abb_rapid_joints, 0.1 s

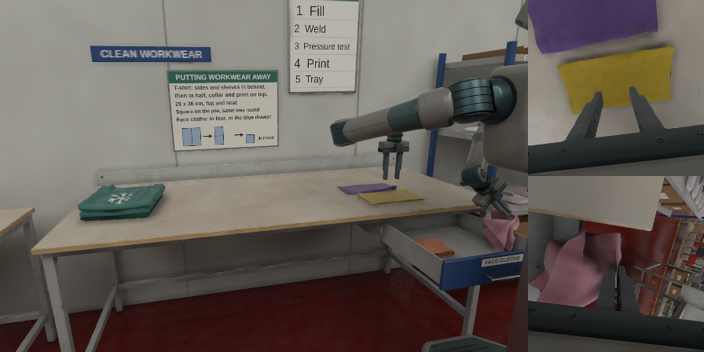R joints 79 11 -137 124 76 -98 123, 328 -263 785, 0 -74 -67, 1 -67 74, 4. L joints 71 32 -78 105 75 -96 71, 574 132 907, -1 1 -100, 0 -100 -1, 49. Torso joints 743. Base. Camera -725 997 1285, 95 -19 -24, -20 -98 -2
T_ROB_R: MoveAbsJ [78.7,11.0,-137.5,123.5,76.5,-98.5,123.3], vmax, fine, tool0;
T_ROB_R: g_MoveTo 4.5;
T_ROB_L: MoveAbsJ [71.1,31.7,-77.9,105.4,75.0,-96.3,71.2], vmax, fine, tool0;
T_ROB_L: g_MoveTo 48.8;
Set_torso [743.1];
Set_base [0.0,0.0,0.0];

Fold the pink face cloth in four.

T_ROB_R: MoveAbsJ [77.2,10.2,-137.7,121.0,75.4,-98.0,122.5], vmax, fine, tool0;
T_ROB_R: g_MoveTo 5.0;
